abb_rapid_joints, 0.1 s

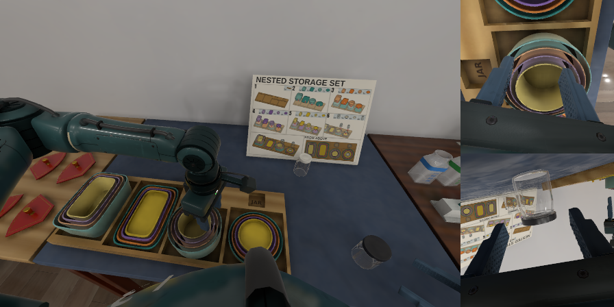R joints -53 29 39 115 -56 61 -92, 266 -351 65, 67 68 -29, -72 70 -1, 70. L joints 85 35 -94 125 82 -86 -15, 330 88 105, 0 -2 -100, -96 27 0, 53. Torso joints 344. Base. Head 8 43. Camera 111 11 517, 72 10 -68, 14 -99 0
T_ROB_R: MoveAbsJ [-52.7,29.3,39.4,115.3,-56.2,61.3,-92.0], vmax, fine, tool0;
T_ROB_R: g_MoveTo 70.4;
T_ROB_L: MoveAbsJ [84.7,35.2,-94.1,125.5,82.4,-85.6,-14.8], vmax, fine, tool0;
T_ROB_L: g_MoveTo 52.8;
Set_torso [343.7];
Set_base [0.0,0.0,0.0];
Set_head [7.8,43.1];

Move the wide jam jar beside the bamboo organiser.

T_ROB_R: MoveAbsJ [-51.9,29.5,38.3,115.1,-57.0,60.6,-91.5], vmax, fine, tool0;
T_ROB_L: g_MoveTo 52.3;
Set_base [0.0,-0.1,0.0];
Set_head [8.0,43.1];
